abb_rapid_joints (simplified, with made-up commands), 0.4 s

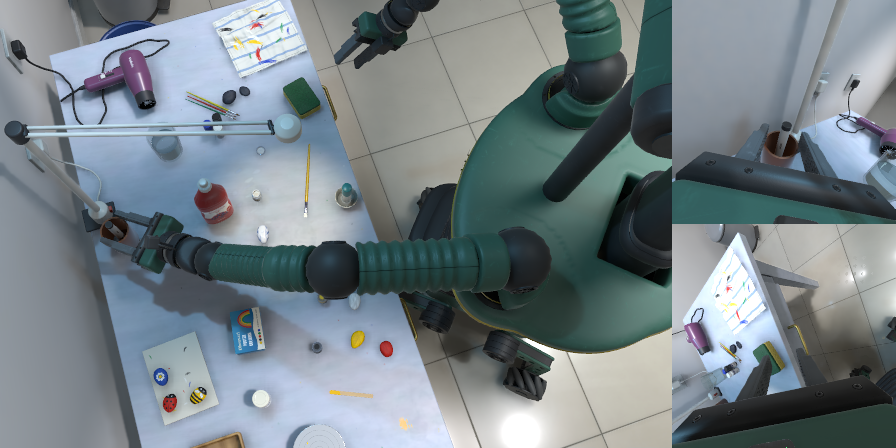R joints 40 42 37 121 -16 -1 57, 542 -167 198, 46 30 -84, -70 -46 -55, 43. L joints 33 75 21 65 -36 -24 5, 809 410 208, 93 5 -36, 5 -100 0, 52. Torso joints 531. Base. Camera 219 588 1573, 13 -27 -95, -90 -43 0
T_ROB_R: MoveAbsJ [39.8,42.4,37.3,121.5,-16.2,-1.1,57.5], v10, fine, tool0;
T_ROB_R: g_MoveTo 43.2;
T_ROB_L: MoveAbsJ [33.0,75.4,20.8,64.5,-35.8,-24.2,4.8], v10, fine, tool0;
T_ROB_L: g_MoveTo 51.9;
Set_torso [531.0];
Set_base [0.0,0.0,0.0];

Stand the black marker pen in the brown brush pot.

T_ROB_L: MoveAbsJ [33.3,73.9,20.3,67.1,-34.7,-25.4,4.2], v30, fine, tool0;
